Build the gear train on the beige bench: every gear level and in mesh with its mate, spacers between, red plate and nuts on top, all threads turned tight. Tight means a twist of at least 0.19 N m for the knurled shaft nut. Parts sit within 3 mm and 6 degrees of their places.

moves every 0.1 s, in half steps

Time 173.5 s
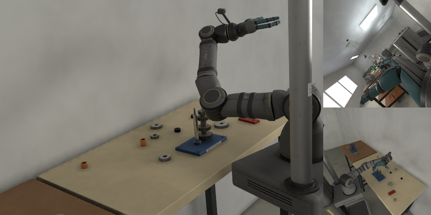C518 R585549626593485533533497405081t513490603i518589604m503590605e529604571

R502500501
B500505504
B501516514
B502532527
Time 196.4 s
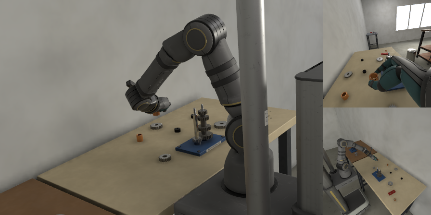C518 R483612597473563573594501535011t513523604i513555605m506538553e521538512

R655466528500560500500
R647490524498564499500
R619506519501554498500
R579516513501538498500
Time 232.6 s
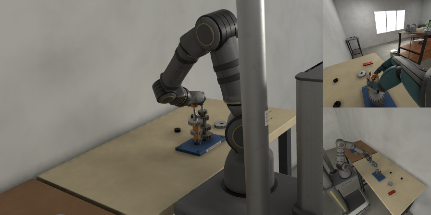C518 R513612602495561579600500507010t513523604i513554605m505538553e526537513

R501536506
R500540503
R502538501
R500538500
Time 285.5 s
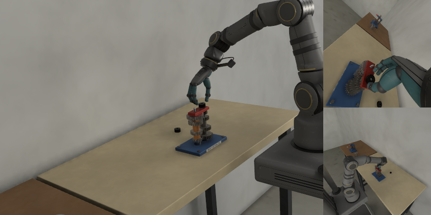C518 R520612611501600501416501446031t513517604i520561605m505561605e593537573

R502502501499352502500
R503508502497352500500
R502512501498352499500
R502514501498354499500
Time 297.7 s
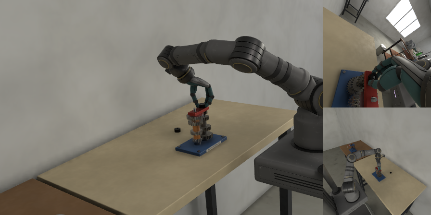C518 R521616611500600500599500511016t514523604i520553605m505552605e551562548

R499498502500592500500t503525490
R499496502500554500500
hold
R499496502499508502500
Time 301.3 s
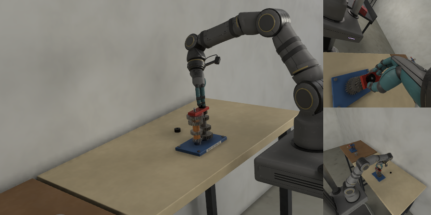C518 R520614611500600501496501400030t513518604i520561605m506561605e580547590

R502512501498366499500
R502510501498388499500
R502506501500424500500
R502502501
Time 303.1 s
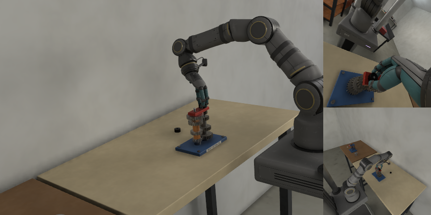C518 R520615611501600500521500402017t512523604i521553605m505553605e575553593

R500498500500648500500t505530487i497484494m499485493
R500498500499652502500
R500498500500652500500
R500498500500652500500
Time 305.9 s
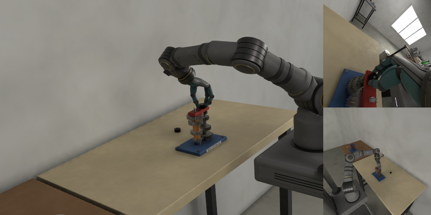C518 R521616611501600501596499529016t513524604i519553605m503552605e551562545

R500498500499566502500
R500498500499562502500
R500498500499558502500t503530487
R500498500499548502500
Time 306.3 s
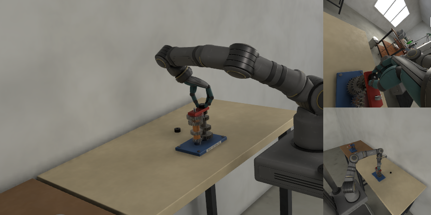C518 R521616611501600501600499493016t512524604i519553605m503552605e547567552

hold
hold
R501498498500504503500
hold
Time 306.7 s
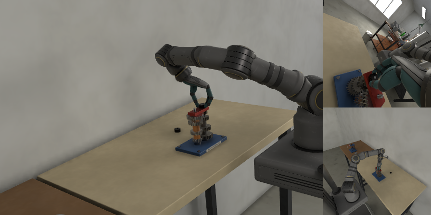C518 R521616612501600501598499480016t510524604i519552605m504552605e546568555

hold
Rt505526490i498486495m501487494
R500498497499494502500t502511497i499494498m501495498
R501498498499478502500t500499500i500501500m499500500e508488486
R500498500499458502500m499501500
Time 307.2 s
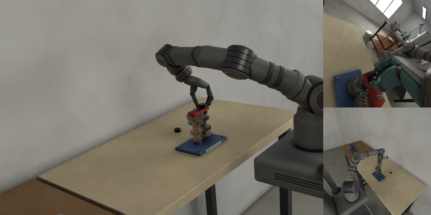C518 R521616611501600500598499482018t510522604i519553605m504553605e546568555

R498498499502436501500t500499500i500502500m499502500
R498498499502420501500t500499500i500502500m500503500
R500498500502414501500t500497500i500504500m500505500e539460439
R500496503500418500500t501496500i500506500m501506500
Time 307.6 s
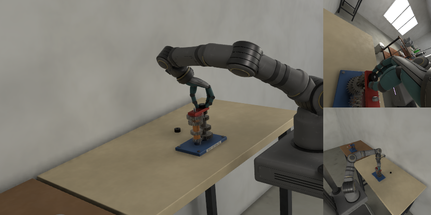C518 R521616611500600501598500521023t510520604i519556605m503556605e550564546

R500498503500442500500t502497500i500506500
R502498501500468500500t502499500i500503500m502502500
Ri501500500
Rm501500500
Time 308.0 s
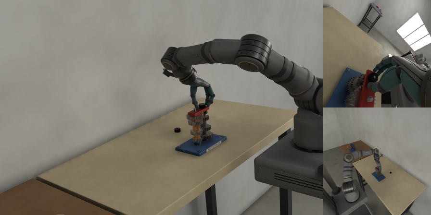C518 R521616611500600501589500545030t512518604i520561605m505560605e554560542

hold
hold
Rt501505500i500495500m500495500
R500498503
R499498504498500499500i500494500m500495500
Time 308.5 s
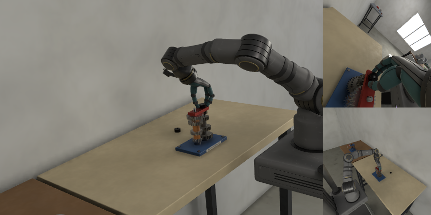C518 R521616611500600501589500545022t513521604i520556605m505556605e554560542

Rt500504500i500494500m500495500
R500500503t500499500i500494500m500497500
Rt500505499i499497499m500498499
Rt502517495i498493497m500493497
R499500502500504500500t503528489i497488495m499488494
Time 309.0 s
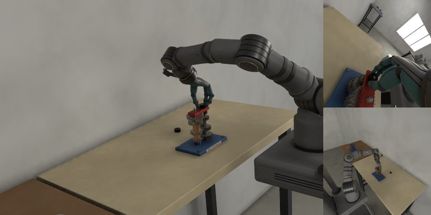C518 R521616611500600500589500545019t513522604i520554605m505554605e554560542

R499500502500516500500i498487495
R500500503500532500500t502525491m500488495
R502498501500540500500t502521493i498488496m500489496
R502498501500544500500t503520493m500490496
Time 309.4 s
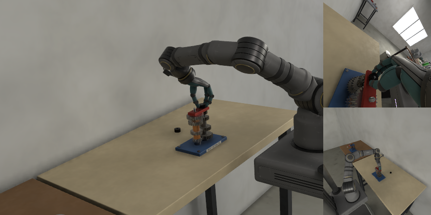C518 R520616611500600500594500533017t511524604i520553605m505554605e551562545

R502500501500538500500i498489497
R503500500499532502500t506523491i498488496m500488494
R501498498499526502500t507526490i498487495m500486494
R501498498499522502500t508529488i497486494m499485493
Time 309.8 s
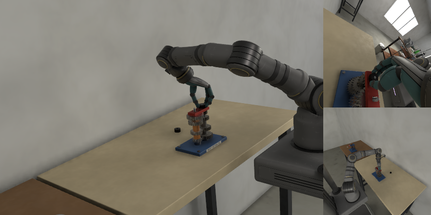C518 R520616612500600500599500514016t510524604i520552605m506554605e549565548

R500498500500518500500
R500498500500516500500
R501498498500514500500
R501500498500512500500
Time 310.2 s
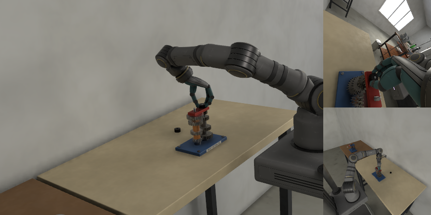C518 R520616612500600500600500505016t509525604i520553605m505554605e548566550

R501498498500512500500
R501498498500510500500t510528488
R501498498500510500500
R501498498499510502500
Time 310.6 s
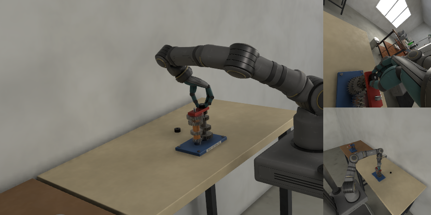C518 R520616612500600501600500499016t510525604i520553605m505554605e547566551

R501498498499510502500
R501498498499508502500
R501498498500508500500
hold
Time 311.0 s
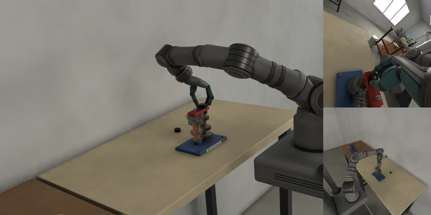C518 R520616612500600500600500495016t510525604i520553605m505554605e547567552

R501498498500508500500
Rt511529487i498485494
R501498498500506500500
hold
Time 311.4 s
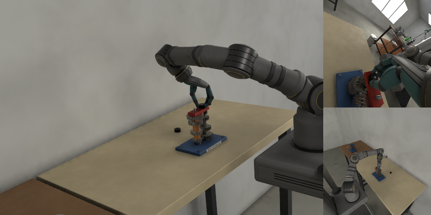C518 R520616611500600500600500492016t510525604i521552605m505554605e547567553

R502498501500504500500
R502498501500504500500
hold
hold
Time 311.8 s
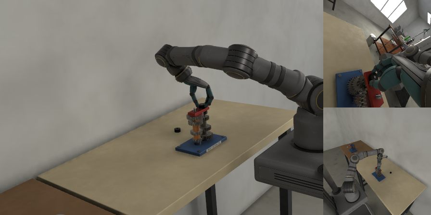C518 R520616611500600500599500490015t511525604i522552605m505554605e547567553

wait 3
Rt512529487i496485494m500485493
hold
hold
Rt506515495i497492498m499492497
R502498501500498500500t499500500i499500500m499500500
R503498502500482500500t499499500i500501500m499501500e509486491
R502498501499462502500t500499500i500501500m500501500
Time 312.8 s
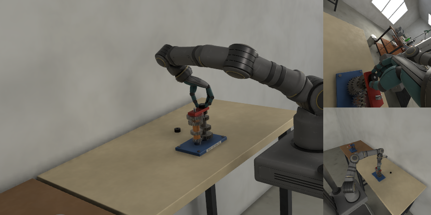C518 R521616611500600501600500494020t510522604i522554605m505555605e547567553

R502498501499442502500t501499500i500502500m500502500
R502498501500430500500t501498500i500503500m500503500
R502498501500422500500t501495500i500506500m500506500
R502500501501424498500t502495500i499505500m500504500
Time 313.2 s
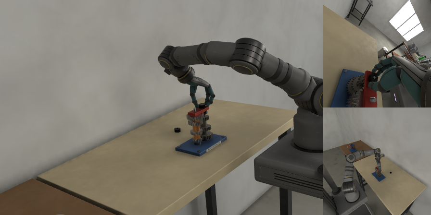C518 R521615611500600500595500533027t511519604i522558605m505559605e551562546

R502500501500444500500t502497500m500502500
Rt501500500
Ri499500500
hold
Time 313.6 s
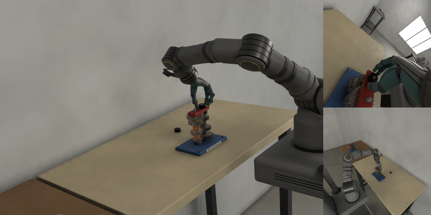C518 R521616611500600500587500550030t512518604i520560605m505560605e555559541

hold
Rt500503500i500497500m500497500
Rt500505500i500495500m500495500
Ri500495500m500495500
Rt500504500i500495500m500495500
Rt500499500i500495500m500495500
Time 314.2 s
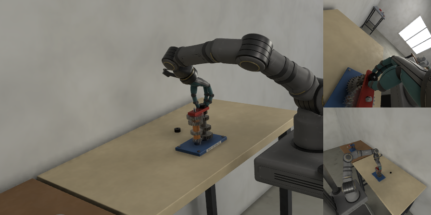C518 R521616611500600500587500550021t512522605i520555606m505555605e555559541

Ri500499500m500495500
Rt501506499i499497499m500497499
R499500502500504500500t502519494i498492497m500493496
R500500500500516500500t503529489i498487495m500489494
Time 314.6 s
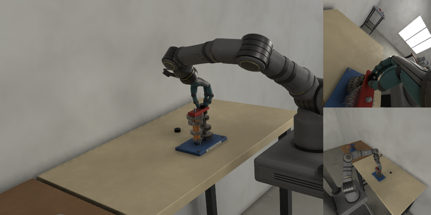C518 R521616611500600500587500549018t512523604i520553605m505553605e555559541

R500500500501530498500t504530487i498485494m499487493
R500498500500540500500i498485494m499486493
R502498501500544500500
R502498501500540500500m500485493
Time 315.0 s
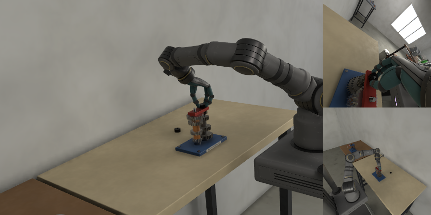C518 R520616611500600501596500530016t509525604i521552605m504553605e551562544

R502498501498532499500t507528488e486512527
R503498500498526499500
R503498500499522502500
R502498501499518502500t510528488i496485495
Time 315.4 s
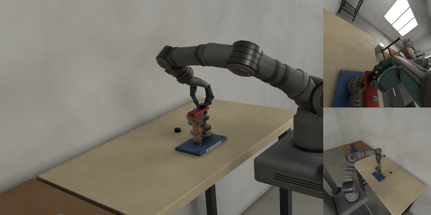C518 R521616611500600500599500515015t508525603i522552605m505553605e549564548

R502498501500516500500
R502498501500514500500
R502498501500514500500
R502498501499512502500t512528488i496484494
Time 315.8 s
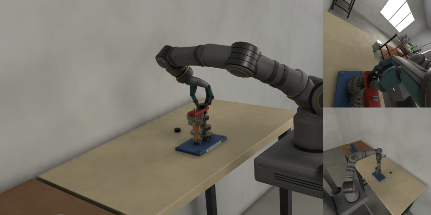C518 R521616611501600500600499508015t508525603i521552605m505553605e548565550

R502500501500510500500
R502500501500510500500
R502500501500510500500
R500498503499510502500t513529487i497484493
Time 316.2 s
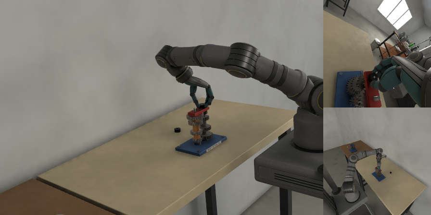C518 R521616611501600500600499502015t508525603i520553605m505552605e548566551

R500498503499510502500
hold
R500498503500508500500t515529487
R500498503500508500500
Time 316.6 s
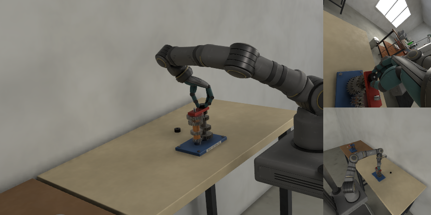C518 R521616611500600500600500499015t508525604i520553605m505552605e547566551

R500498503500508500500
hold
R500498503500506500500
hold
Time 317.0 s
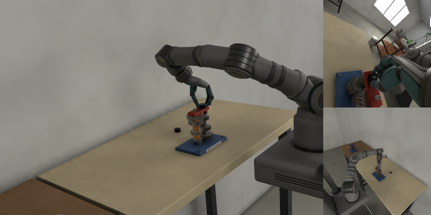C518 R521616611501600500600499496015t508525604i520553605m505552605e547567552

Rt516529486i497483493
R500498503500504500500
hold
hold
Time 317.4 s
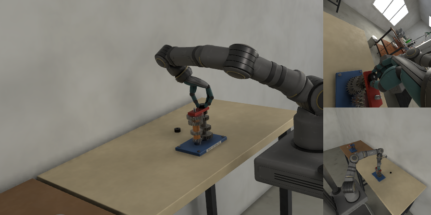C518 R520616611501600500600499495015t509525603i521553605m505552605e547567552

Rt517529487
hold
hold
R502500501499500502500t505516495i498491497m500493497
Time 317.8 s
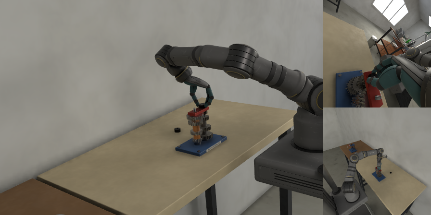C518 R521616612501600500600499494011t524528603i520552605m504552605e547567553

R502500501499496502500t490499500i500501500m501500500
R498498499499476502500t483492502i501503501m500501500
R498498499500454500500t485493501i501504500m500502500e519478467
R498500496500430500500t489494500i500504500m500502500
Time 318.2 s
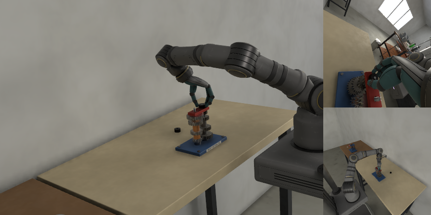C518 R520616612500600500600500509020t513522604i521555605m504555605e548566551

R501500498500420500500t493498499i500504500m500502500
R502500501500438500500t497495500i500506500m501506500
R502498501500464500500t500496500i500504500
Rt502498501m501503500
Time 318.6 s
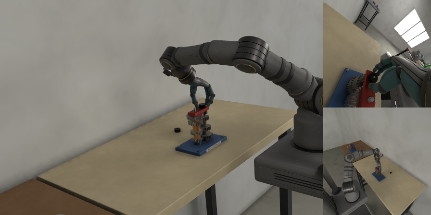C518 R521616611500600500592500540030t510518604i521560605m505560605e552561543

Rt503500500
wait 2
Rt501504500i499495500m500495500
hold
Rm500495500
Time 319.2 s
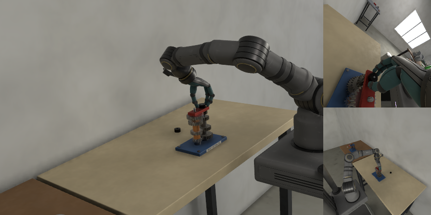C518 R521616611500600500591500541024t513521604i520557605m506557605e553561543

R502500504t500503500i500495500m500495500
Rt500503500m500495500
Rt500499500i500499500m500499500
Rt501511497i499496498m500495497
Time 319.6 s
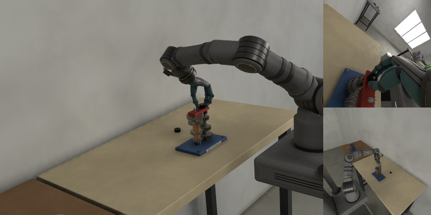C518 R521615611500600500591500541021t512521604i520554605m506554606e553561543

R500500500500504500500t503523492i498491496m499490495
R500500500500516500500t504530488i498487495m499487493
R502500501500532500500
R502500501500542500500i498486496m499486494
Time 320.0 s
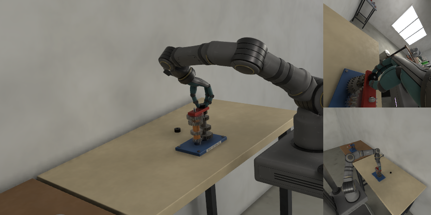C518 R521616611500600500595500531017t511524604i520553605m505553605e552562544

R502500501500544500500
R502500501500538500500t506528488
R502500501500532500500i498487495
R502500501499526502500
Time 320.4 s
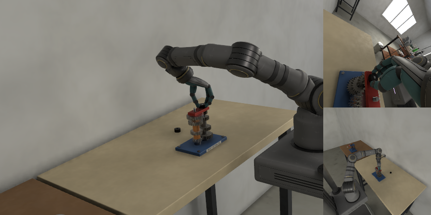C518 R521616611501600501599499511016t508524603i520553605m504553605e549565548

R502500501499522502500
R502500501499518502500t510528488
R502500501500516500500
R502500501500514500500
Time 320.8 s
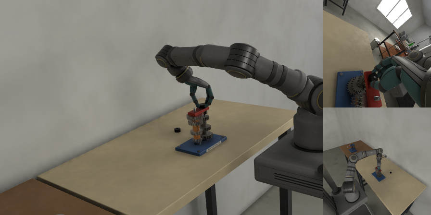C518 R521616611500600500600500501015t507525603i521552605m504552605e547566551

R502500501500514500500
R502500501499512502500t512528488i497487495
R502500501499512502500
R502500501500510500500
